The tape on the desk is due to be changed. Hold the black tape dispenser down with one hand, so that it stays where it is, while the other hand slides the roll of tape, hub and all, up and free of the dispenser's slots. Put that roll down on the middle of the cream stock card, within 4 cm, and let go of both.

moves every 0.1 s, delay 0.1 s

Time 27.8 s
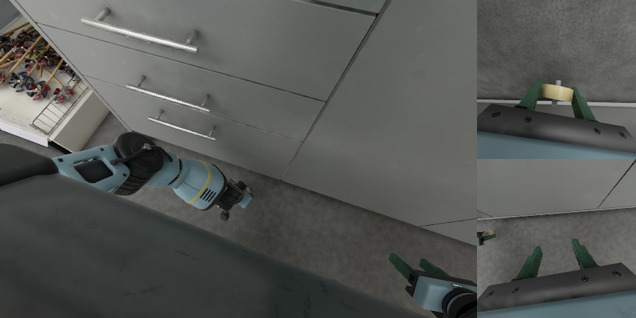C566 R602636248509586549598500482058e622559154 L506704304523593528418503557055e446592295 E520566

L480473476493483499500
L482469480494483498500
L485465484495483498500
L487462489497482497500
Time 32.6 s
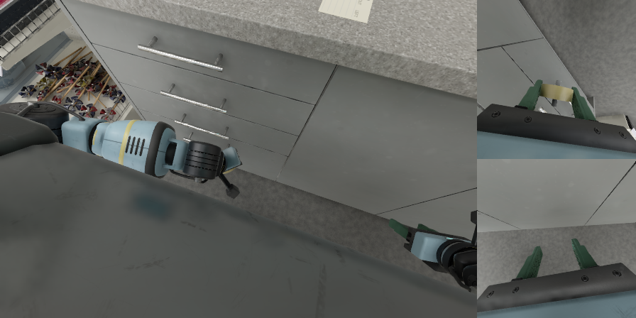C566 R610638268509586550598500482058e611588165 L497651313521593531409530473055e410584305 E520566

R500480500e497484499 L500480500e499480496
R500480500e497484500 L500479499e499481496
R500481500e497484500 L500481499499500500500e499482495
R500484499e495485500 L500485499e500483495
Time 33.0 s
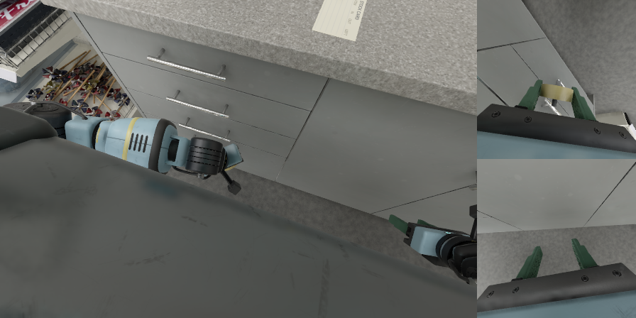C566 R610638270509586550598500482058e611590167 L498651316521593530409530472055e411585305 E520566

R500489499e495489500 L500489500e500486495
R500493500e496494500 L499493500e499493496
R499497500e498499500 Le499499497
Re499501500 L500499499
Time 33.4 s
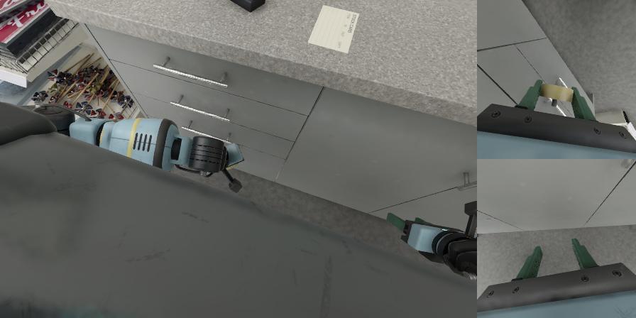C566 R611641271509586549598500482058e609592168 L498654317521593530409530472055e411587305 E520566

R500499500
hold
hold
E496493
E483470
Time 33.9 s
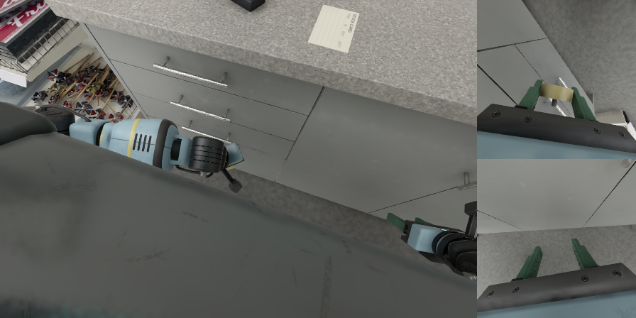C566 R611640272509586550598500482058e610592168 L498653316521593530409530472055e411587304 E520566

E464440
E448414
E442405
E450417
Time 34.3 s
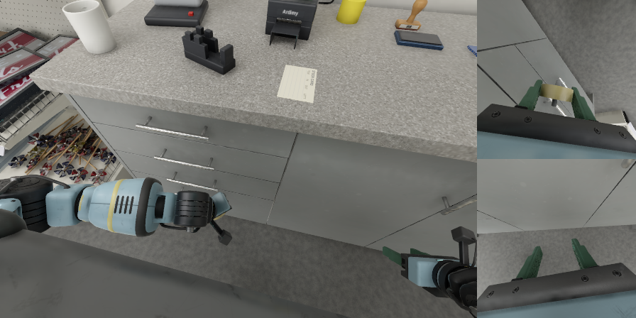C549 R603645285500586550600500500058e620597183 L485658309516593533415530456055e400591282 E509549

E468447
hold
hold
hold
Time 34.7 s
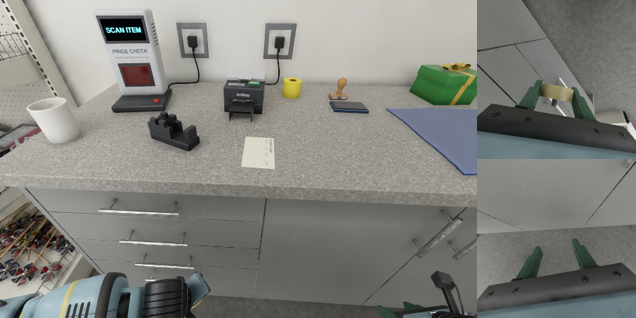C538 R597648294494586550599500511058e625600194 L476661305512593535420530447055e396595268 E503538

hold
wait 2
L501488500500497498500
L503476500500492496500
L504465500499488495500
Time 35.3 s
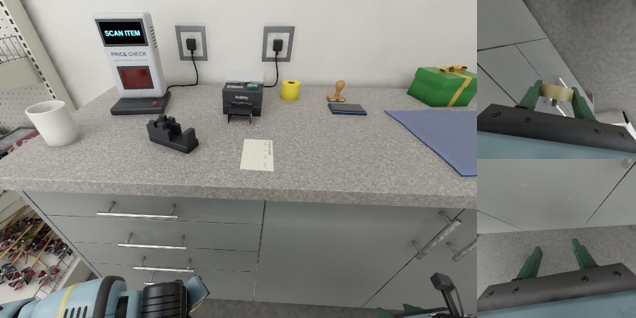C538 R597648294494586550599500511058e625600194 L477657305512593535423531445055e395594268 E503538

L505458500499486494500
L506452500500485492500
L507450500500484492500
L507448501499483492500
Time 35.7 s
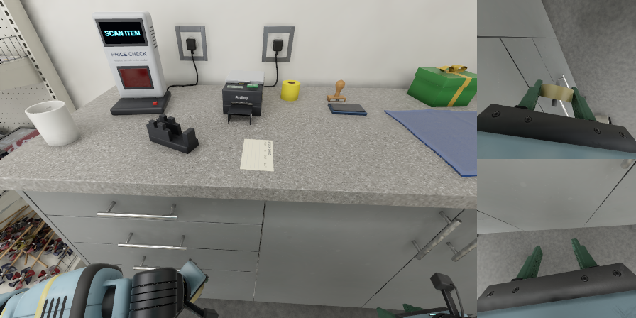C538 R597648294494586550599500511058e625600194 L479639305514592537440538430055e395591271 E503538

L507449500499483491500
L507449500499483491500
L507449500499484491500e512490517
L507449500499484491500e510477524
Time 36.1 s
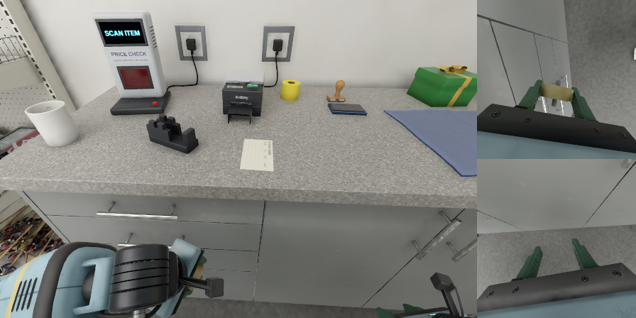C538 R597648294494586550599500511058e625600194 L482617305516590540465543417055e399588277 E503538

L507449500498484491500e507464528
L507449500498484491500e506456528
L507449500498483491500e505450527
L507449500498483490500e504447522
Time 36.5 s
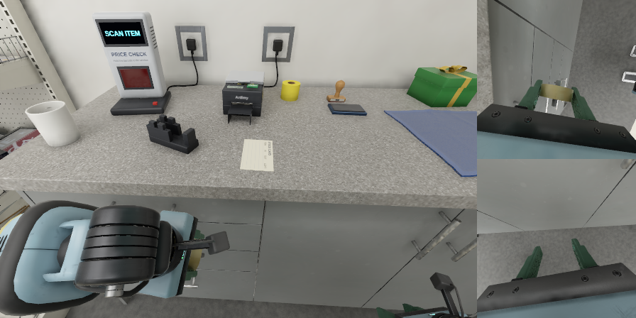C538 R597648294494586550599500511058e625600194 L484595305519589542492544410055e402571289 E503538

L507448501498484490500e504444517
L509449505498484490500e504442513
L511451509498484490500e506445509
L515453517498484490500e509456507
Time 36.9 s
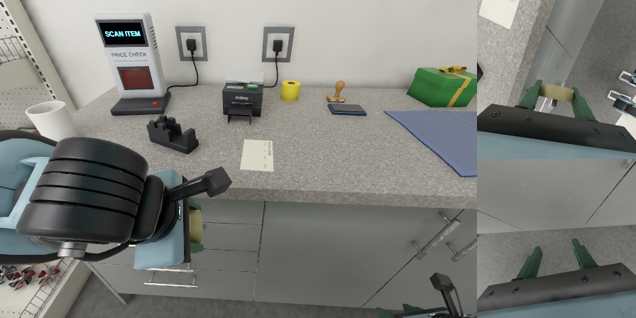C538 R597648294494586550599500511058e625600194 L488573306521587544520540411055e404547295 E503538

L517458524498484490500
L521468533498484489500
L523477539498484489500
L523487543498485489500
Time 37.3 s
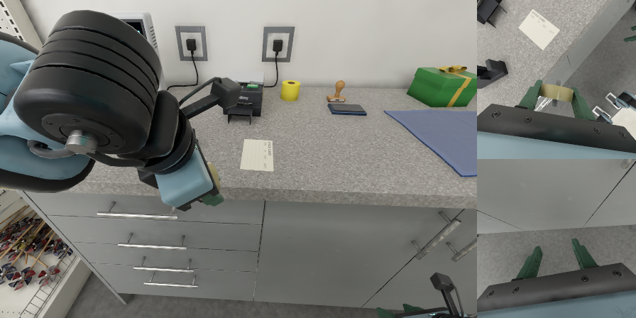C538 R597648294494586550599500511058e625600194 L496557318523586546546532417055e413538298 E503538

L523494546498485489500
L523499547498484490500
L524502547498484490500
L524507546498485489500
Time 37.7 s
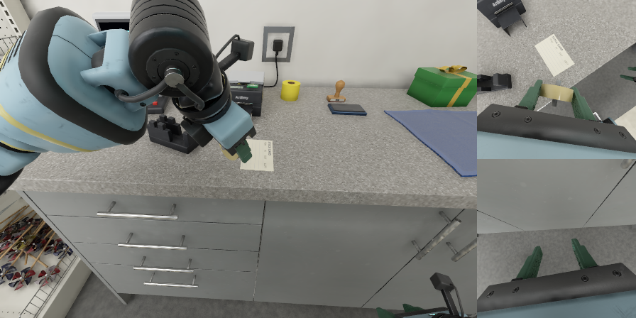C538 R597648294494586550599500511058e625600194 L506554337525584548568520430055e424539301 E503538

L523513543498485489500
L520520536498486490500
L517523528499488491500
L513522520499491493500
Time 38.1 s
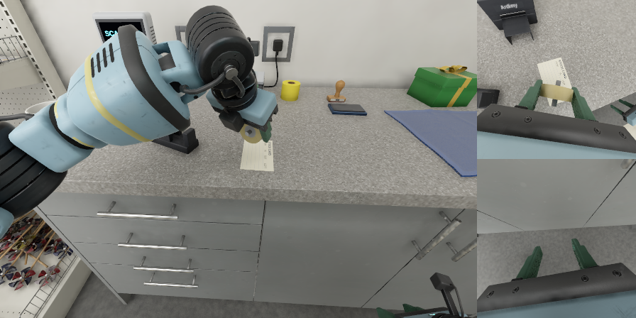C538 R597648294494586550599500511058e625600194 L515560353527582550584505446055e433544302 E503538

L509517514499494495500
L504510508500497498500
hold
hold
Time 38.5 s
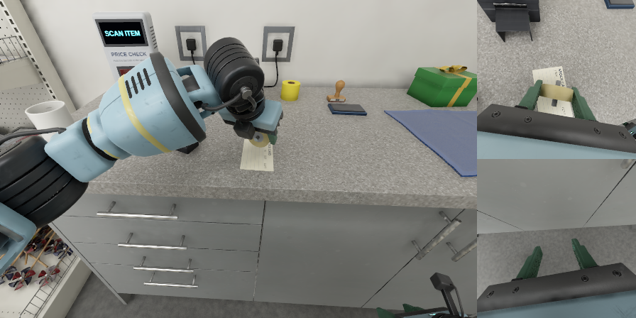C538 R597648294494586550599500511058e625600194 L519566359528581551588500452055e436547302 E503538

L500500499500500500500
L500501500
L500506501
L499511501
L499513501
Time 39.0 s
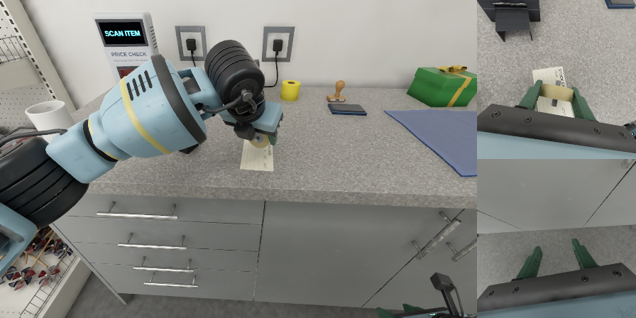C538 R597648294494586550599500511058e625600194 L519568359528581551588500452055e435549302 E503538

L499511501
L499509501
L499507501
hold
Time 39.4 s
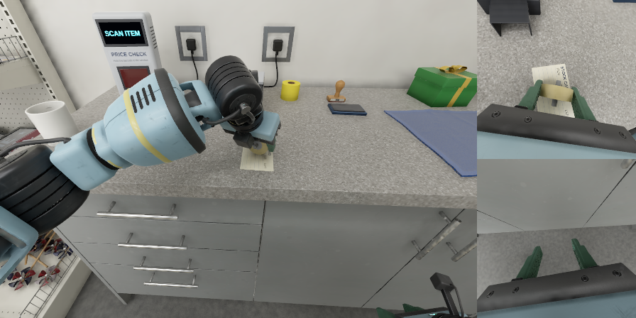C538 R597648294494586550599500511058e625600194 L518572359528581551588500452055e435551302 E503538

L500501500
hold
hold
L500501500500500500520
hold
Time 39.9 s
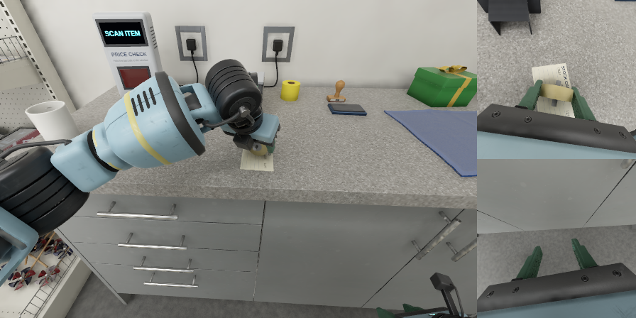C538 R597648294494586550599500511058e625600194 L518573359528581551588500452064e435551302 E503538

hold
hold
L499495499
L498487496
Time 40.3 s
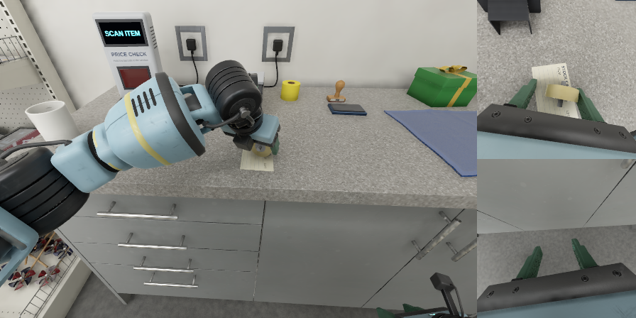C538 R597648294494586550599500511058e625600194 L518572359528581551588500452075e434551302 E503538

L496477493
L494471490
L494468489
L495467489
